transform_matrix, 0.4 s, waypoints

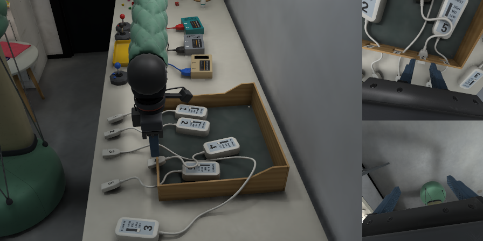R 809 31 303, 0 0 -100, 0 -100 0, 110. L 661 782 77, 0 0 -100, 100 0 0, 35. Camera 1351 813 716, -77 4 -63, 8 100 -3
right matrix: 1.000 0.001 -0.001 0.809 0.001 -1.000 -0.002 0.031 -0.001 0.002 -1.000 0.303; gripper: 0.110
left matrix: -0.002 1.000 0.004 0.661 1.000 0.002 0.000 0.782 0.000 0.004 -1.000 0.077; gripper: 0.035

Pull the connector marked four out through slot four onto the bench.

right matrix: 1.000 0.001 -0.002 0.810 0.001 -1.000 -0.003 0.032 -0.002 0.003 -1.000 0.303
left matrix: -0.003 1.000 0.000 0.660 1.000 0.003 0.001 0.764 0.001 0.000 -1.000 0.053; gripper: 0.050
